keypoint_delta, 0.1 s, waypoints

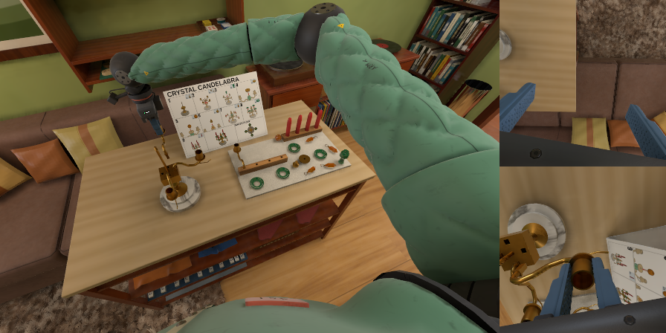R -337 459 554, 0 100 0, -39 0 92, 24. L -717 151 288, 0 100 0, -99 0 -17, 110. Base. Head -9 50. Camera 707, -2 78 63, 100 3 0

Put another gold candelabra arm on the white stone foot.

R490504487491499521509499477 L499499500500500497500501498 B500500500 E502500
